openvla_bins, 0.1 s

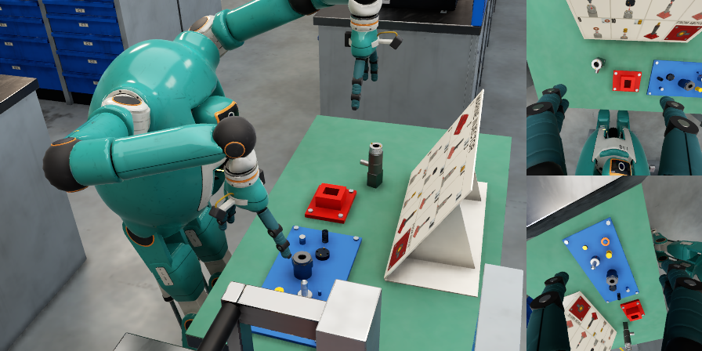R -16 113 1177, 13 75 65, -77 -34 55, 126, tips 0 -75 146, 12 74 147, -12 74 147. L 229 -200 1426, 7 83 56, -35 54 -77, 126, tips 0 75 145, 12 -74 147, -12 -74 147. Base. Camera 1849, -7 -83 -56

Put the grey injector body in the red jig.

134 127 131 123 116 122 255 128 128 128 128 128 128 128 128 128 128 128 128 128 128 128 255 128 128 128 128 128 128 128 128 128 128 128 128
